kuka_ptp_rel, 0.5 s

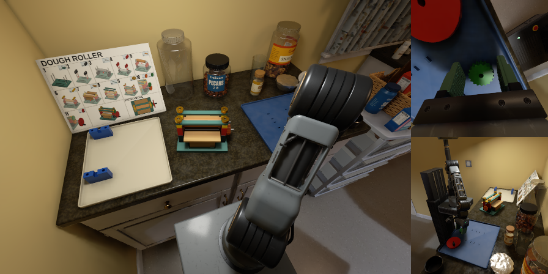R joints 48 28 103 -19 44 78, 344 -383 28, -10 -23 -97, -92 39 0, 56. Torso joints 520. Base. Camera 12 142 602, 59 -20 -78, -32 -95 0

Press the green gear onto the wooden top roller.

PTP_REL {A1 0.05, A2 0.09, A3 0.20, A4 -0.12, A5 -0.26, A6 0.11}
GRIP(15.7)
